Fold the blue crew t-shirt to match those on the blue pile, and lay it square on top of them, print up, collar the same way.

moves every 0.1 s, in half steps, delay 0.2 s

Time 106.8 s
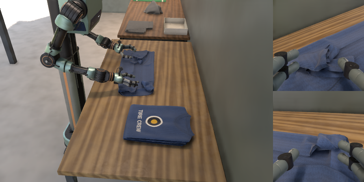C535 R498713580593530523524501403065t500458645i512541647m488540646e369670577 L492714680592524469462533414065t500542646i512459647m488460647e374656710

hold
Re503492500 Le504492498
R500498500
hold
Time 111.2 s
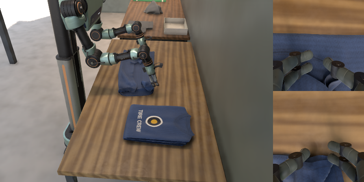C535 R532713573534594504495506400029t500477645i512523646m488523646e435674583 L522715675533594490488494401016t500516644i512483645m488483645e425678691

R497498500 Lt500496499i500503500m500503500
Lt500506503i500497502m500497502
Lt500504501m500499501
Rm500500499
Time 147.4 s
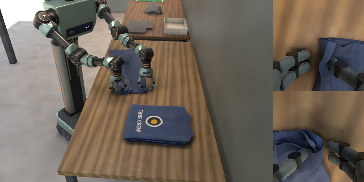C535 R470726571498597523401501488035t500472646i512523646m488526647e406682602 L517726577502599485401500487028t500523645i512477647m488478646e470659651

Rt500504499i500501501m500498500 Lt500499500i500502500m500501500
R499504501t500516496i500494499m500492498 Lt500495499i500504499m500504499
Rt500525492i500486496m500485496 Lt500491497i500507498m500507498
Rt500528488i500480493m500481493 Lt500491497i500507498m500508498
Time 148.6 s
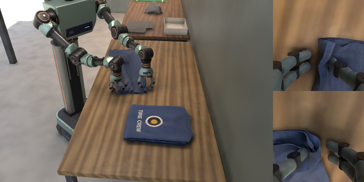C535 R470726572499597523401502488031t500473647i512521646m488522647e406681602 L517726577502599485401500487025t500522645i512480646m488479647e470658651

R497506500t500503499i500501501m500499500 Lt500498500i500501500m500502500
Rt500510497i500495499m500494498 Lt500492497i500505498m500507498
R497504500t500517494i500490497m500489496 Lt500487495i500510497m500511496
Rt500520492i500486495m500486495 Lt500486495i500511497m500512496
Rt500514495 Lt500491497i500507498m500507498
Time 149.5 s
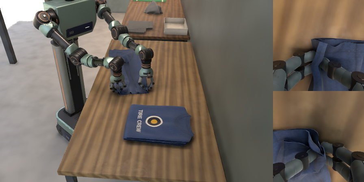C535 R470727571498597524401501488008t500487643i512511644m488513645e406682602 L517727577502599485401500487007t500511643i512487645m488488645e470659651

Ri500498500m500495499 L496506504t500505502m500498501
Rt500508497i500494499m500493498 Lt500502501i500500501m500499501
Rt500508497i500494499m500494498 Lt500497500i500504499m500502500
Rt500505498i500496499 Lt500492497i500509497m500506498
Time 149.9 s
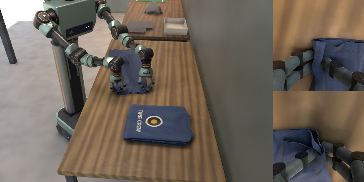C535 R470727571498597523401501488005t500489643i512511644m488511645e406682602 L517726577502599485401500487011t500513644i512485646m488486646e471658651

Rt500503499i500498500m500497499 Lt500489496i500510496m500509497
Rt500507498i500495499m500494498 L497504506t500489495i500510496m500510496
Rt500509496i500494498m500493497 Lt500489495i500510496m500510496
Rt500516492i500488495m500487494 Lt500484491i500514494m500513494
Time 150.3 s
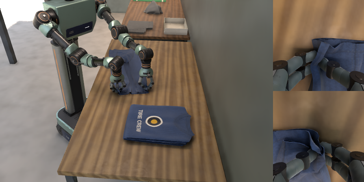C535 R470727571498597523401501488002t500490643i512509644m488510645e406682602 L517727577502599485401500487000t500507642i512491644m488490644e470658651

Rt500519490i500485494m500484493 L496504504
Ri500486494 Lt500485492m500512495
Li500512495
Rt500522487i500484492m500480491 Lt500481489i500517492m500516493
R499504501t500523486i500483492m500479490 Lt500479487i500518491m500517492
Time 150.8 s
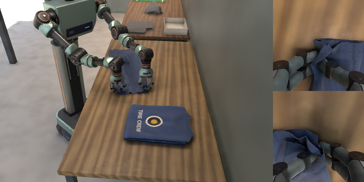C535 R470727572498597524401501488000t500492643i512507644m488509645e406682602 L517727577502599485401500487000t500506642i512493644m488493644e470659651

L496504504i500518491
Rt500523486 Li500518491m500517492
Lt500479487
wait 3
R499498501 L497500506e507482496
R499486501e500480497 L497486506e506468497
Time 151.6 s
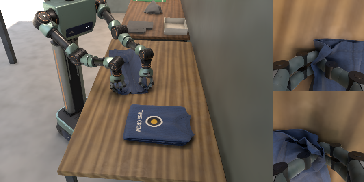C535 R470727572498597523401501488000t500492643i512507644m488509645e406682602 L517727577502599485401500487000t500506642i512493644m488493644e471658651

R499468501e500464497 L496468504e504456498
R499450501t500519490i500487494m500483492e501454496 L496450504t500481489i500517492m500515493e501452499
R497444503t500513494i500491497m500487495e503450497 L494444506t500486493i500512495m500511495e500452500
R497450503t500508497i500495499m500491497e501450496 L494450506t500491496i500508497m500506497e501448499
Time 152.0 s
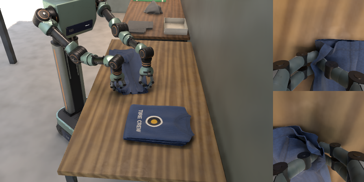C535 R470721571498597524401501488000t500492643i512506644m488509645e406676602 L517721577502599485401500487000t500505642i512494644m488494644e471651651

R499464501t500509496i500494498e501456496 L494464506t500493497i500507497m500505498e504448498
R500480500 L496478504i500507497
Rt500510495m500490496
hold
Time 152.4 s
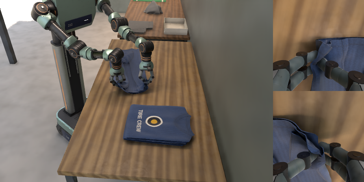C535 R470714572498597524401501488000t500491644i512507645m488509646e406669602 L517714577502599485401500487000t500506642i512493645m488493644e471644651

Lm500506498
hold
hold
Lt500492496
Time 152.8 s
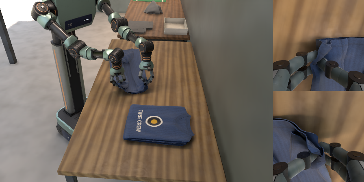C535 R470714571498597524401501488000t500491643i512507645m488509646e406668602 L517714577502599485401500487000t500506642i512493645m488493645e470645651

hold
Li500508497
R497498503500500497500 L499496504500502500500
R494496506503500486500 L499494507494502500500
R493494507504498473500 L496490513487502499500
R490492510502498466500 L493492519484502499500t500490496i500509497m500507497
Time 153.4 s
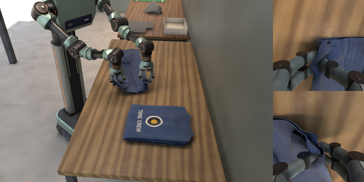C535 R470714572500597524401503488000t500491643i512507645m488509646e405668602 L517714577502599485401500488000t500506643i512493645m488493645e471644651

R490490510504498465500 L496488518483502498500t500487494i500511495m500510496
R490492510504500465500 L498490517484502496500
R492494509504500465500t500512495i500492497m500489496 L497492514486502497500t500491496i500509496m500507497
R492494509504498465500t500510495i500493497m500491496 L497492511484502499500
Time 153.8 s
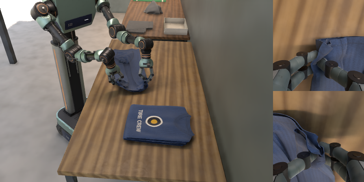C535 R469712573522594526404526487000t500491644i512507645m488509646e397677606 L517712580503596474401500489000t500506643i512493645m488493645e466659657

R492492509504498465500t500512495i500492497m500489496 L499490513484502499500
R492492511496496466500t500511495i500494497m500490496 L497490514482502499500
R492492511488496469500 L499490513482502499500
R493494510482494469500i500493497 L499494513480502498500
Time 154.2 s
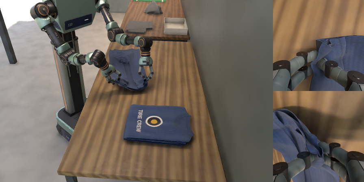C535 R468711575545585528414549487000t500491644i512506645m488509646e387685609 L517710581504593463400500491000t500506643i512493645m488493645e463668662

R493494510482494469500 L499492510480502498500
R493494510482494469500 L497494511482502499500
R492494509481496471500 L499492510480502500500
R493494507480496469500 L499494510480502500500
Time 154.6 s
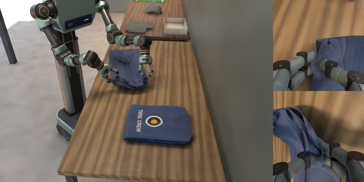C535 R468709577563575520429566476000t500491644i512506645m488508646e376691617 L517709584504586449400500492000t500506643i512493645m488493645e460676669

R493492510481496471500 L499492510480502498500
R493492510482496469500 L499492510480502498500
R495494509482496469500 L499492510480502498500
R495496509481494468500 L499492510482502499500
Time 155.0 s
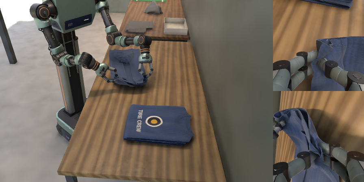C535 R467708578577562513445576464000t500491644i512506644m488508646e366695624 L516708585504578438400500494000t500506643i512493645m488493645e459680676

R495494509480494469500 L499492510480502500500
R493494507478494474500 L499494510480502500500
R495492509476496479500 L499492510482502499500
R495492509474496481500 L499492510482502499500
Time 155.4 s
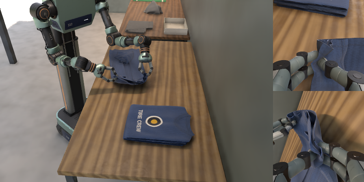C535 R466707579587548509462579453000t500491644i512506644m488508646e360696628 L517706586504570429400500495000t500506643i512493645m488494645e458683680

R496492510476494482500 L499492510482502499500
R495492509476494482500 L497492509482502499500
R495492509476494482500 L497492509482502499500
R495492509476496482500 L499492510482502499500
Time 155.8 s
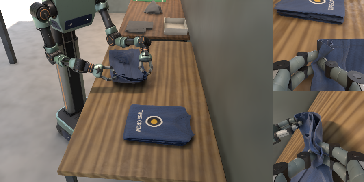C535 R465705581593535505476573436000t500491644i512506644m488508646e354696633 L516705588503559419400500497000t500506643i512493645m488494645e457687688

R495492509474496481500 L499490510480502500500
R495492509474494481500 L499490510480502500500
R495492509474494481500 L497492509482502499500
R496492507476494482500 L497494509483502500500
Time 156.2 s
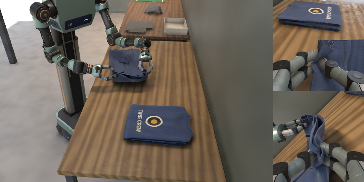C535 R465704582597525503486564425000t500491644i512506644m488508646e351696636 L516703589502549413400500498000t500506643i512493645m488494645e457688692

R496492507474496484500 L497492509483502500500
R496492507474496486500 L499492510482502499500
R496492510474496489500 L499492510482502499500
R496492510473496491500 L499492510480502500500
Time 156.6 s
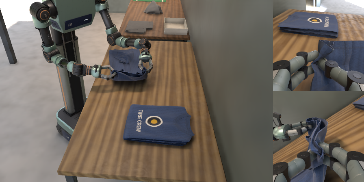C535 R464702584599513503496550414000t500491644i512506644m488508645e349696637 L516702591501538407400500499000t500506643i512493645m488494645e457690697

R496492510473496491500 L496492510480502500500
R496492507473496491500 L496494510480500500500
R496492507473496491500 L497492509480500500500
R496492507473496491500 L497494509480502500500
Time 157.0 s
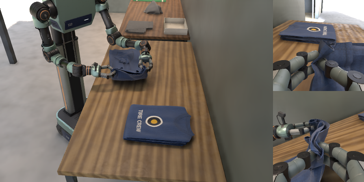C535 R464700586600507504502531405000t500491644i512506644m488507645e348696638 L516700593500523403400500500000t500506643i512493645m488494645e456691702

R496492507473496491500 L497492509480502500500
R496490507473496491500 L497494509480502500500
R495492509474496492500 L497492509482502499500
R496494507483498495500 L499494507487502499500
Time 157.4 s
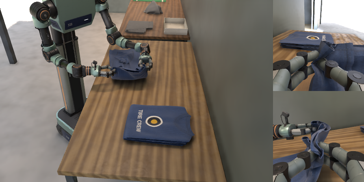C535 R463699587600501506506511401000t500491644i512506644m488507645e347696638 L516699594498509400400500502000t500506643i512493645m488494645e456691704

hold
hold
hold
hold
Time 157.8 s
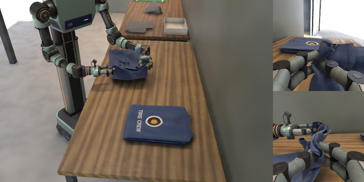C535 R463698588600499507507504400000t500491644i512506644m488507645e347696639 L516698595498504400400500502000t500506643i512493645m488494645e456691705

hold
L497498497
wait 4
B499501500
B494505500
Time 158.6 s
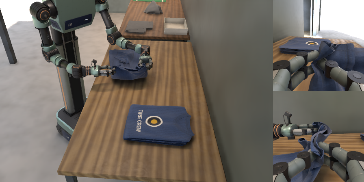C535 R463698588600499507507504400000t500491644i512506644m488507645e347696638 L516698595498504400400500502000t500506643i512493645m488494645e456691704

B487511500
B479518500
B472524500
B465529500
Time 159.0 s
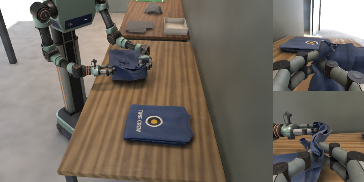C535 R462699591600499507507504400000t500491644i512506644m488507645e346696641 L515698598498504400400500502000t500506643i512493645m488494645e456691708

B460534500
B455539500
B451542499
L500498503 B448544499
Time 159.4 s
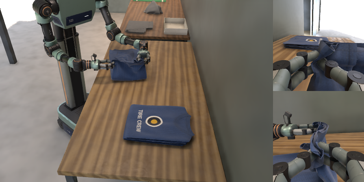C535 R460698611600499507507504400000t500491644i512506644m488507645e344695659 L513698618498504400400500502000t500506643i512493645m488494645e453691725

B446546500
B446546500
B446547500
B446546500
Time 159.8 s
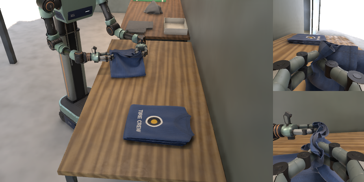C535 R456698640600499507507504400000t500491644i512506644m488507645e341695687 L509698647497504400400500503000t500506643i512493645m488494645e450691753

B448544500
B452541500
B455539500
B461533500
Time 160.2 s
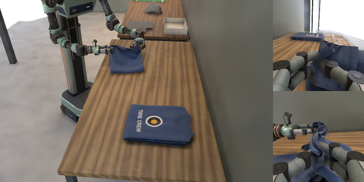C535 R453698669600499507507504400000t500491644i512506644m488507645e337696716 L506698676497504400400500503000t500506643i512493645m488494645e447691782

B466528499
B474523499
B481517500
B488511500
